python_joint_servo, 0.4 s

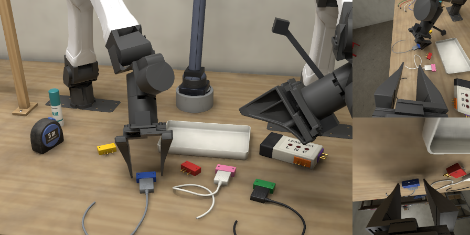R joints 48 15 116 17 105 24, 350 -16 15, 53 20 -82, -34 94 0, 58. L joints -9 14 94 76 37 61, 384 189 201, 8 -80 -59, -93 15 -32, 36. Camera 1087 266 554, -85 -25 -47, -27 96 -2
right.servo_j([0.844, 0.265, 2.027, 0.301, 1.841, 0.416])
right.gripper.move(0.058)
left.servo_j([-0.155, 0.242, 1.641, 1.331, 0.638, 1.066])
left.gripper.move(0.036)

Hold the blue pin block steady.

right.servo_j([0.843, 0.265, 2.027, 0.301, 1.851, 0.424])
right.gripper.move(0.034)
